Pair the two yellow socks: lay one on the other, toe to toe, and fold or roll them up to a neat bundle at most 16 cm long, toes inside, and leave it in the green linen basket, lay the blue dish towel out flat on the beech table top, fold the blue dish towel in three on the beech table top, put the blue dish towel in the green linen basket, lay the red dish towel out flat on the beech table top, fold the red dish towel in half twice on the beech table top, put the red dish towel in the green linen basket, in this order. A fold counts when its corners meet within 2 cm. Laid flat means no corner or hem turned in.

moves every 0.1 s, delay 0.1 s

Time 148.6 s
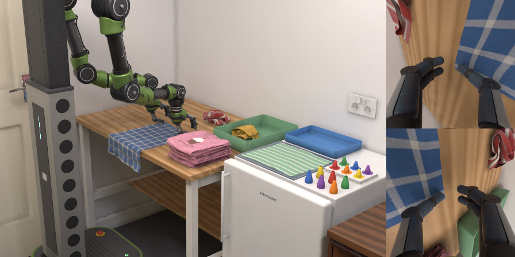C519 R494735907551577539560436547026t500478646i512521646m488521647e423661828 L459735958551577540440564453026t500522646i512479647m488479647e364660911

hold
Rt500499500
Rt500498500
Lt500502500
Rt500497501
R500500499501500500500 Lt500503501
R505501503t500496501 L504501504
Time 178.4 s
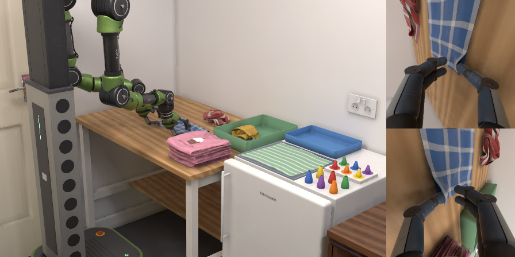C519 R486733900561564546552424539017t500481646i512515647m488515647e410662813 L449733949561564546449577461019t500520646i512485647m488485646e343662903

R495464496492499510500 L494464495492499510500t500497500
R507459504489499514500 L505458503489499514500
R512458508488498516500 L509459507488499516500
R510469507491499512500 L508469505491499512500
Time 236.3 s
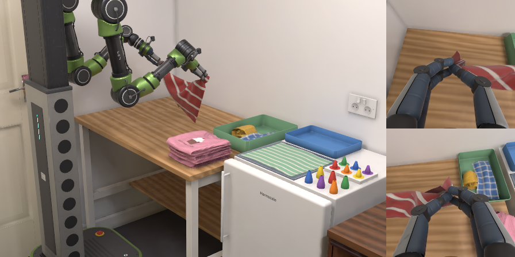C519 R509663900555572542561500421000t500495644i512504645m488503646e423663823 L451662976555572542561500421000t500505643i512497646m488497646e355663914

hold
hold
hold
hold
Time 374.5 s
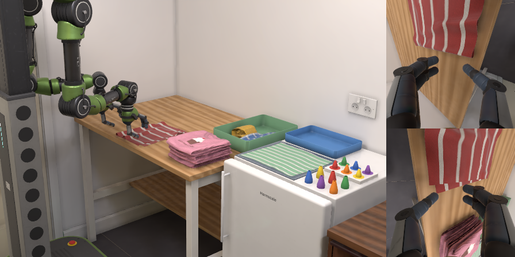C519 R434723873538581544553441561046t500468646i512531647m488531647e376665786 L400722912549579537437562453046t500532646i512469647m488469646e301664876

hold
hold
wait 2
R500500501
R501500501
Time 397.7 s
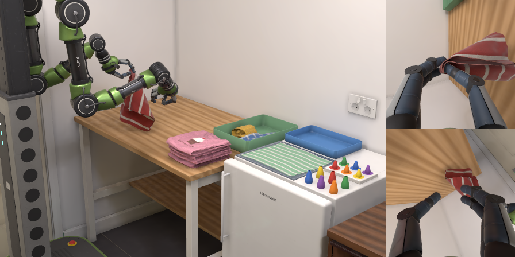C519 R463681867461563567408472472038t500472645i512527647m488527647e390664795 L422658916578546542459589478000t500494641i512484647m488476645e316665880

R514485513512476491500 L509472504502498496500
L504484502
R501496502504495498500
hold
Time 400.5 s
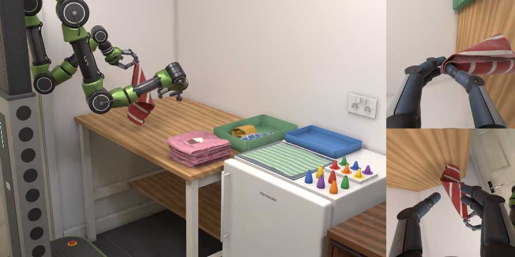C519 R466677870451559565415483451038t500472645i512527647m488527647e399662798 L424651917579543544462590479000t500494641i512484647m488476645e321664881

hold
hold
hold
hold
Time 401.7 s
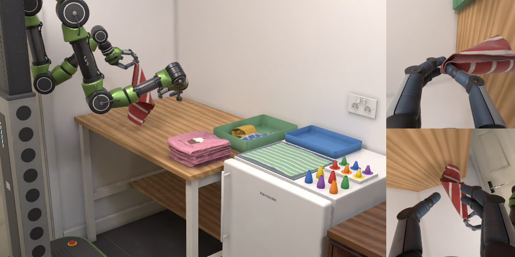C519 R466677870451559565415483451038t500472645i512527647m488527647e399662798 L424651917579543544462590479000t500494641i512484647m488476645e321664881

R464505502505521499500
R450507503507530499500
R445505504508533499500
R444505506508534498500
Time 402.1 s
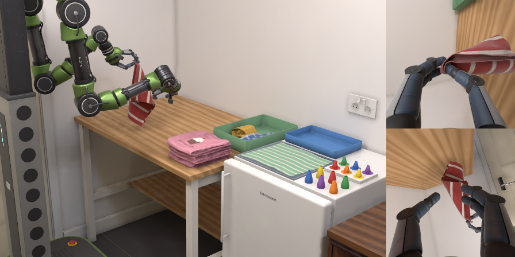C519 R456679871468556576406485471039t500471645i512528647m488528647e376665790 L425651917579543544462590479000t500494641i512484647m488476645e321664881

R446506508508534497500
R454505510508529496500
R461503510508523495500
R467502511507518495500
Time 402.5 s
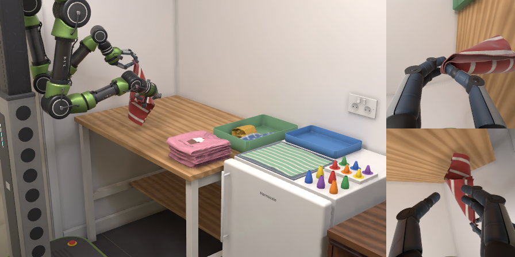C519 R441681874499550586401489505040t500471645i512528647m488528647e356660771 L424651917579543544463590479000t500494641i512484647m488476645e321664881

R468503512506516495500
R468503514506517495500
R467503515506519494500
R467501517507521493500
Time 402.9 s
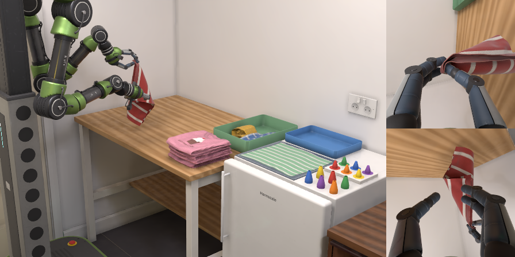C519 R431683878518546587403492524040t500471645i512528647m488528647e363657758 L424651917579543544462590479000t500494641i512484647m488476645e321664881

R465500523508524492500
R462500530509526492500
R460501539507527492500
R461502546505526492500
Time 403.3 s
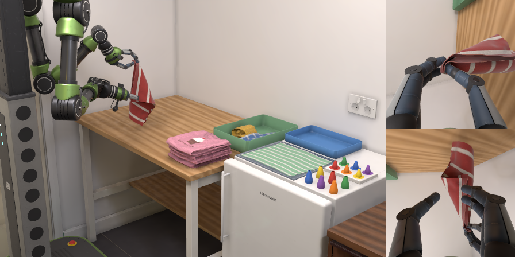C519 R420684886543537582412497548040t500471645i512528647m488528647e380661765 L425651917579543544462590479000t500494641i512484647m488476645e321664881

R469501539503520494500
R480500524 L498499500500501500500
hold
hold
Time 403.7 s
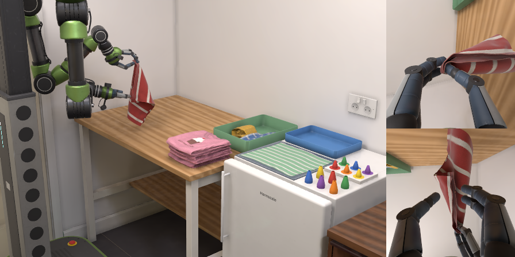C519 R412685897562531572424500565040t500471645i512528647m488528647e381664783 L424651918579543544462590479000t500494641i512484647m488476645e321664881

L500499498500500500500
hold
hold
hold
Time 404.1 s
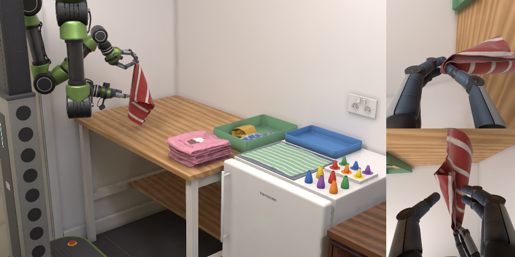C519 R412685897562531572424500565040t500471645i512528647m488528647e381664784 L424651917579543544462590479000t500494641i512484647m488476645e322664881

hold
hold
hold
hold
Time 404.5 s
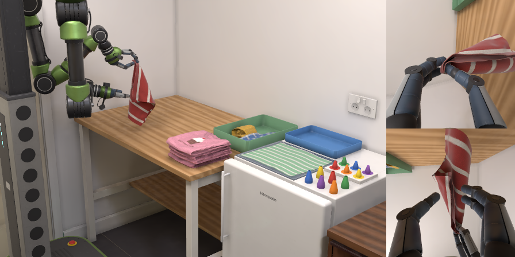C519 R412685897562531572424500565040t500471645i512528647m488528647e381664784 L424651917579543544462590479000t500494641i512484647m488476645e322664881

hold
hold
hold
hold
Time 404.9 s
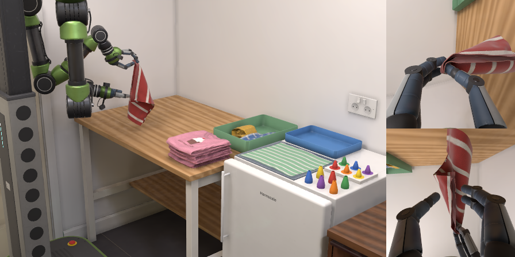C519 R412685897562531572424500565040t500471645i512528647m488528647e381664784 L424651917579543544462590479000t500494641i512484647m488476645e322664881

hold
hold
hold
hold
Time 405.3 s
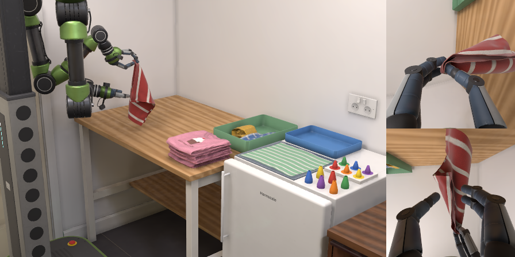C519 R412685897562531572424500565040t500471645i512528647m488528647e381664784 L424651917579543544462590479000t500494641i512484647m488476645e322664881

hold
hold
hold
hold
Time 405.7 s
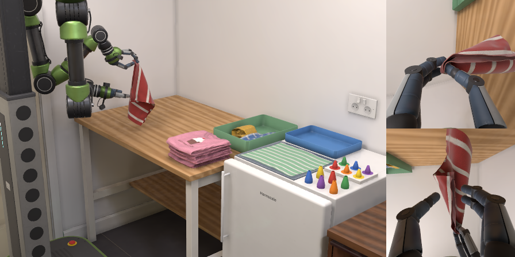C519 R412685897562531572424500565040t500471645i512528647m488528647e381664784 L424651917579543544462590479000t500494641i512484647m488476645e322664881

hold
R507503508
R515507516
R522509523
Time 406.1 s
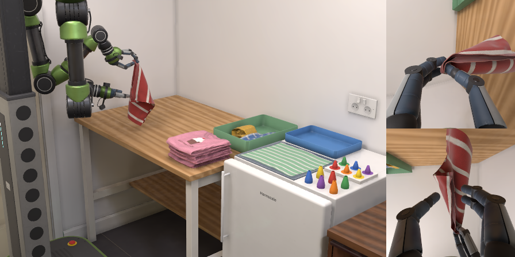C519 R414686899562531572424500565040t500471645i512528647m488528647e380665785 L424651917579543544462590479000t500494641i512484647m488476645e322664881

R524510525
R524510525
R523510523500500501500
R516507516
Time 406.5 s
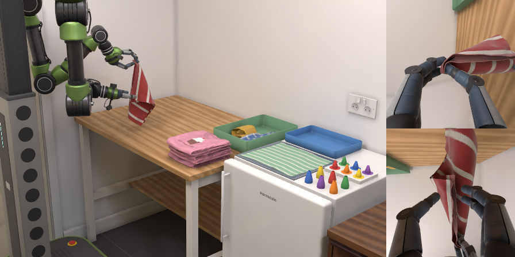C519 R421689906562531572424500565040t500471645i512528647m488528647e379665793 L424651917579543544462590479000t500494641i512484647m488476645e322664882

R509504508
hold
R500500500
hold
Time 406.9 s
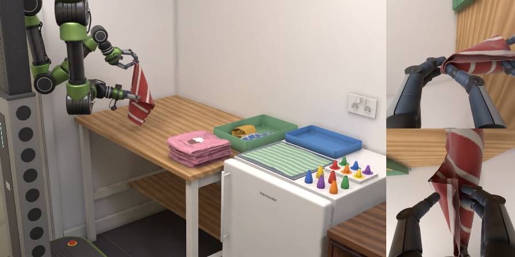C519 R424690910562531572424499565040t500471645i512528647m488528647e379665795 L424651917579543544462590479000t500494641i512484647m488476645e321664881

hold
Rt500505500i500494500m500495500
hold
Rt500505500m500495500
Rt500505500i500494500m500495500
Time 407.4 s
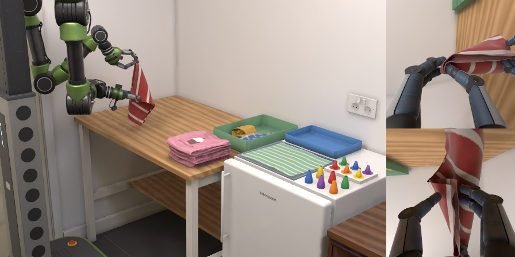C519 R424690910562531572424499565030t500475645i512523647m488523647e379665795 L424651917579543544462590479000t500494641i512484647m488476645e322664881

Rt500505500i500494500m500495500
Rt500505500i500494500m500495500
Rt500505500i500494500m500495500
Rt500505500i500494500m500495500
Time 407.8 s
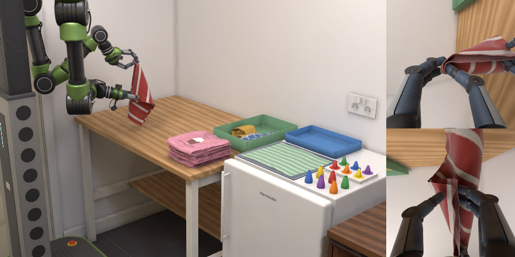C519 R424690910562531572424499565019t500481645i512517647m488518647e379665795 L424651917579543544462590479000t500494641i512484647m488476645e322664881

Rt500505500i500494500m500495500
Rt500505500i500494500m500495500
Rt500505500i500494500m500495500
Rt500505500i500494500m500495500
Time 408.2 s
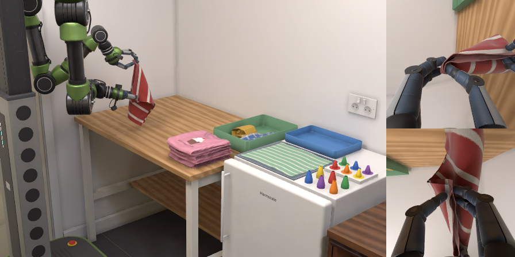C519 R424690910562531572424499565007t500487645i512510647m488513647e379665795 L424651917579543544462590479000t500494641i512484647m488476645e322664881

Rt500505500i500494500m500495500
Rt500505500i500494499m500495500
Rt500505500i500494499m500495500
Rt500505500i500494499m500494500
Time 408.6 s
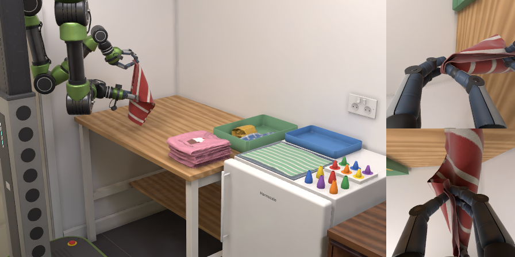C519 R424690910562531572424499565000t500491646i512506647m488508647e379665795 L424651917579543544462590479000t500494641i512484647m488476645e322664881

Rt500506499m500494499
Rt500502499m500493499
Rt500510496i500491496m500493497
Rt500522488i500481490m500483491
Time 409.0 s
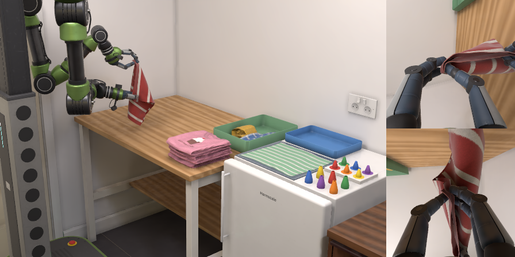C519 R424690910562531572424499565000t500491647i512505648m488505648e379665795 L424651917579543544462590479000t500494641i512484647m488476645e321664881

Rt500533479i500473484m500476485
Rt500534476i500471482m500473483
Rt500533477i500472483m500474484
hold
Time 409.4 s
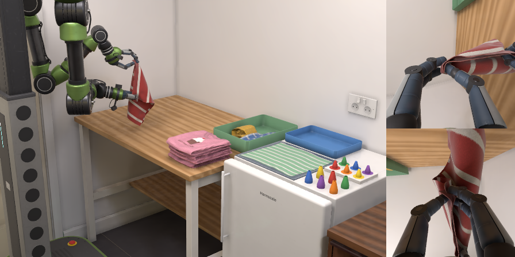C519 R424690910562531572424500565000t500493645i512504647m488504647e379665795 L424651917579543544462590479000t500494641i512484647m488476645e321664881

hold
hold
hold
hold
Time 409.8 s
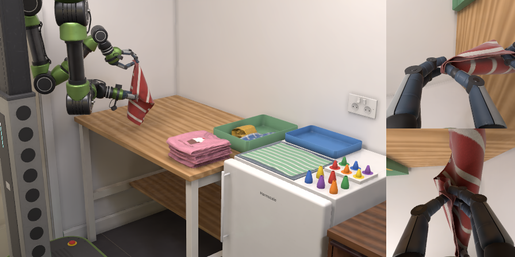C519 R424690910562531572424500565000t500493645i512504647m488504647e379665795 L424651917579543544462590479000t500494641i512484647m488476645e321664881

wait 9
R502495493491498497500 L496501499
R505491486483495494500 L493502499500501501500
R507487481476494492500 L490503500
R508486479474493491500 L489504500499502501500
R508486479473493491500 L489505500499502501500
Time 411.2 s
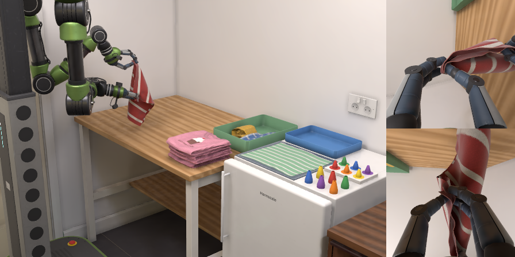C519 R425688906560541568421516560000t500493645i512503647m488504647e379665791 L422651918579544543461590479000t500494641i512484647m488476645e319664881

R508486479473493491500 L489505500499502501500
R508485480473493491500 L489505500
R508485480473493491500t500532478 L489505500499501501500
R507484481473493491500 L489506499499502502500
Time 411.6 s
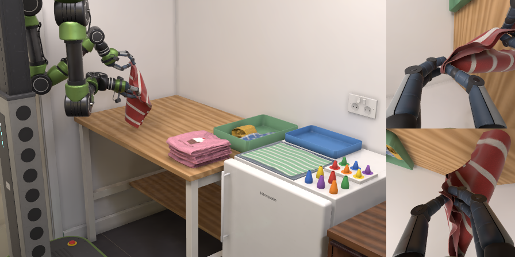C519 R428684899560555559420539545000t500493645i512503647m488504647e379665788 L419653918579545541460589479000t500494641i512484647m488476645e316665880

R506483482473492492500 L488507498
R505482482474490493500 L488508498499502502500
R505482482476486495500m500475485 L487509497499502503500
R504481482477484496500 L487510497499502503500
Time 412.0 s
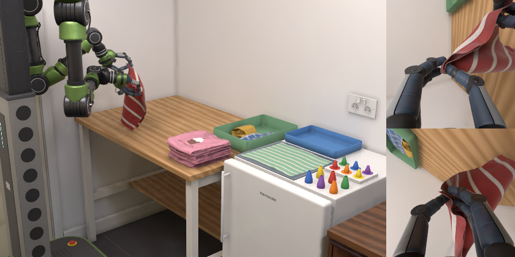C519 R430679893559565547420556523000t500493645i512503647m488504647e379665785 L416656917579547539458588479000t500494641i512484647m488476645e312665879

R503479483477482497500 L487510496499502503500
R503478484477482498500 L486511496499502503500
R502477485477482498500 L486512496499502504500
R502477486477482498500 L486513495498502504500
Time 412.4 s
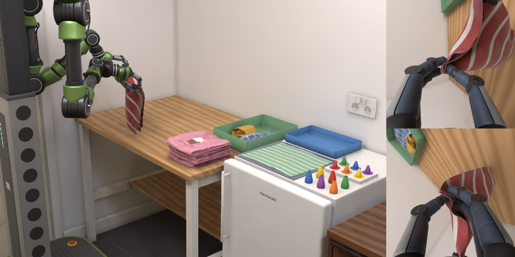C519 R432673888553575539421560492000t500493645i512503647m488504647e378664782 L412659916578551536454586479000t500494641i512484647m488476645e308665878

R501477486477482498500 L486514495
R501477486477481499500 L485514495498501503500
R501478487478482499500 L486512495499502503500
R501483490484487499500 L489509496499501503500
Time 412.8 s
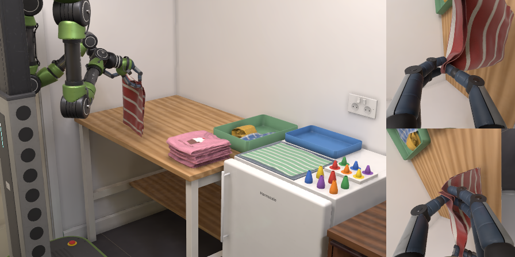C519 R432665883546584528427554458000t500493645i512502647m488504646e378664783 L407665915577555534450584478000t500494641i512484647m488476645e303664876

R500490494
R500496497496497499500
hold
hold
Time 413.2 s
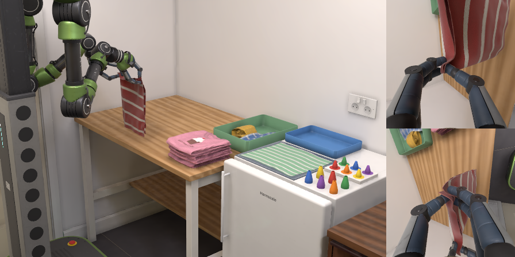C519 R432663881545586524430551449000t500493645i512502647m488504646e378664785 L405666914576556533449583478000t500494641i512484647m488476645e302664876

R499499499
hold
hold
hold
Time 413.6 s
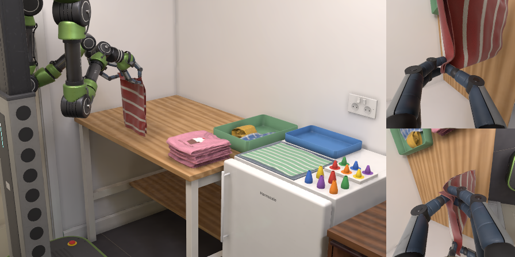C519 R432663881545586523431551449000t500493645i512502647m488504646e378664785 L405666914576556533448583478000t500494641i512484647m488476645e302664876

hold
hold
hold
hold
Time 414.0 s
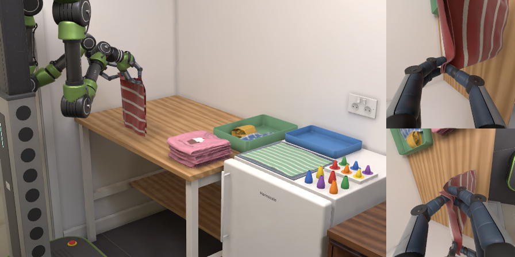C519 R432663881545586523431551449000t500493645i512502647m488504646e378664785 L405666914576556533448583478000t500494641i512484647m488476645e302664876

hold
hold
R515501511501500499500 L516501512501500498500
R532502523502500497500 L534502524501501496500
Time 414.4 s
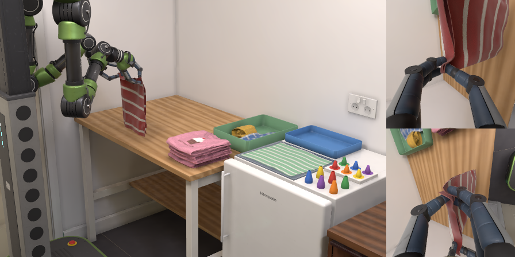C519 R432663881545586524431551449000t500493645i512502647m488504646e378665786 L405666914576556533448583478000t500494641i512484647m488476645e303664876

R547503534503500496500 L548503535502501495500
R553504538504500495500 L554503539502500495500
R555504539504499495500 L555503540502500495500t500490494i500518493m500504499
R554504539504499495500 L555502540502500495500t500487492i500520492m500507499
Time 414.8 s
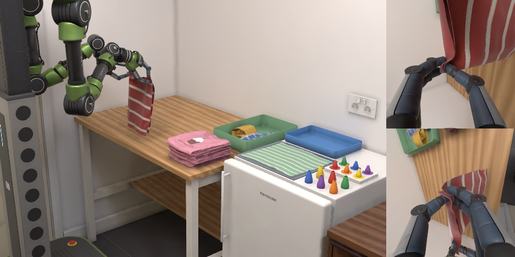C519 R447664892549583526433555450000t500493645i512502647m488504646e381665797 L420667925579552534452586479000t500494641i512484647m488476645e317665881

R553503538505499494500 L554502539503500495500t500485489i500523490m500509497
R553502538505500494500 L553502539503500495500t500482487i500525489m500511497
R554503538505500494500 L554503539503500495500t500480485i500528487m500513496
R553504538504500495500 L553504539502500495500t500479483i500529486m500513495
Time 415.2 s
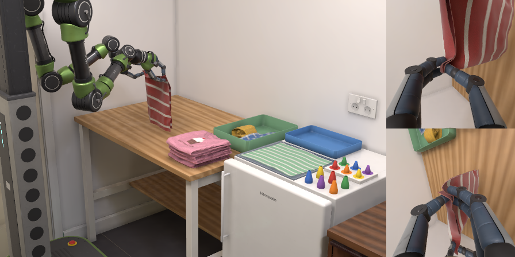C519 R464666905553579530436561453000t500494645i512502647m488504647e388663809 L438668938581547535457588482000t500494641i512484647m488479644e332662889

R548511534504499495500 L548510535502500496500
R538519528504499496500 L538519528501500497500m500513496
R518531513 L518530513500500500500t500479484
R497539498 L498538497499500503500
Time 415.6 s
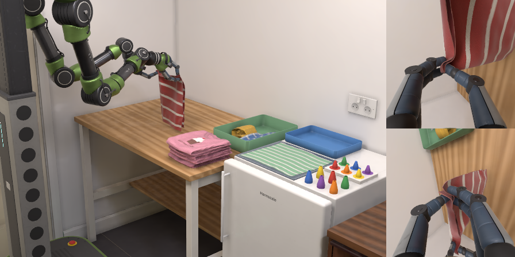C519 R480670916557576533439565455000t500494645i512502647m488504647e394660817 L454673949583543535460590483000t500493641i512484647m488479644e341659894

R478544483500500499500 L479543483497500506500
R467545474 L467544474497500508500t500483488i500525489m500508497
R461545470499500501500 L461544470496500509500t500488493i500520492m500503499
R460546469 L459544469496500510500t500493496i500515494m500499500
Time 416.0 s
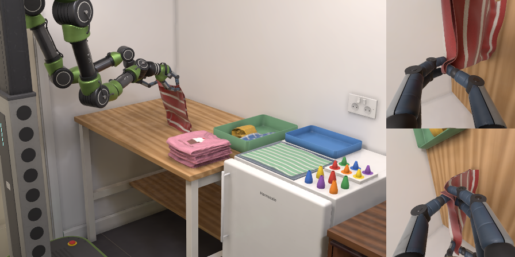C519 R474684911557575533440566455000t500494645i512502647m488504647e388663808 L448686945580549534455587481000t500493641i512484647m488479644e334662890

R460546469 L459545469496500510500
R460546470499500501500 L460544470496500510500t500493496
R461544470499500501500 L461544471496500509500
R462543471 L463542471497500507500m500501500
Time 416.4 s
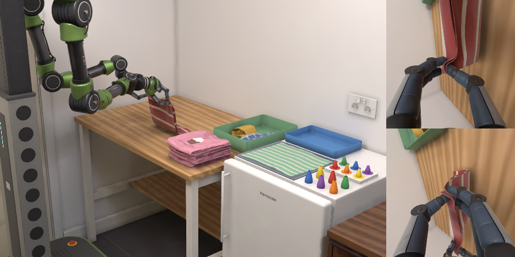C519 R461699902556576533439565455000t500494645i512502647m488504647e381665796 L435701935574559532446581477000t500494641i512484647m488477644e324664885

R464542472 L464541472498500505500
R465542473 L464541473498500504500
R465541473 L465541474498500503500
R466541474 L466541474498500503500
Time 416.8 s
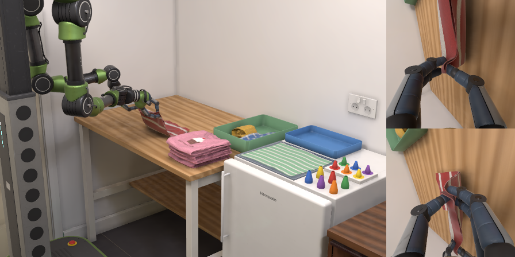C519 R449713893556576532439564454000t500494645i512502647m488504647e377665786 L423715926571564530441577475000t500494641i512484647m488477644e313665880

R468539475 L467539475499500503500
R470536477 L470535477
R473532479501500499500 L473531480
R476527482 L476528482
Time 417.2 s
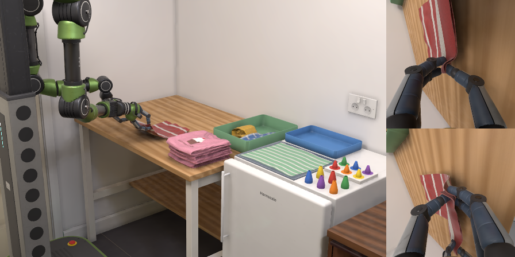C519 R439725885556576532439564454000t500494645i512502647m488504647e376664780 L413727918569566529439575474000t500494641i512484647m488477645e305664877

R477525483501499498500 L477526483
R479523484501499498500 L479523485
R485517488 L484516489
hold
